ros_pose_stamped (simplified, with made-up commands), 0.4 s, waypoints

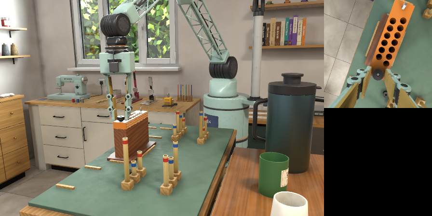R 884 270 205, 0 0 -100, -75 66 0, 38. Base. Camera 1356 1271 453, -54 -81 -20, -83 56 -3
pose: {position: {x: 0.8837, y: 0.2698, z: 0.2054}, orientation: {x: -0.411, y: 0.912, z: 0.001, w: 0.001}}
gripper: {position: 0.0376}
base: {forward: 0.0000, left: 0.0000, turn_left: 0.000}

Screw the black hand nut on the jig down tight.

pose: {position: {x: 0.8838, y: 0.2696, z: 0.2059}, orientation: {x: -0.690, y: 0.724, z: 0.001, w: 0.001}}
base: {forward: 0.0001, left: -0.0001, turn_left: 0.000}
